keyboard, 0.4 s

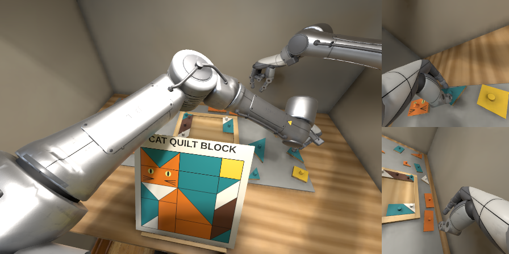R 279 354 585, 0 100 0, -67 -1 74, 11, tips 15 31 134, 16 70 136, 7 47 80, -11 43 71. L 421 498 374, -1 100 0, -93 -1 -36, 8, tips 16 -34 134, 17 -67 136, 7 -47 80, -11 -43 71. Base. Camera 543, 0 71 70, 100 0 0

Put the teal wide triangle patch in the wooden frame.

R> x1 L> f8 x7 thumb 0 -2 0 index 1 8 0
